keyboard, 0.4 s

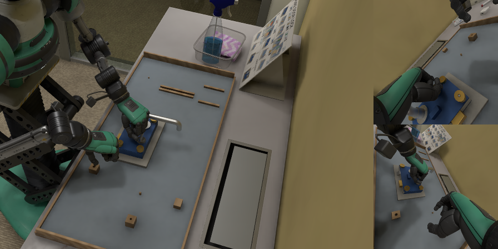R -164 916 720, 0 100 1, 87 -1 48, 22, tips 15 21 125, 15 72 126, 6 43 74, -10 40 66, -21 39 59. L -89 1011 897, 11 99 -9, -82 14 56, 0, tips 35 -65 102, 21 -42 63, 5 -40 64, -10 -37 59, -22 -38 55. Base. Camera 1838, 6 72 69, 100 -8 0

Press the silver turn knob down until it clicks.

L> f3 s1
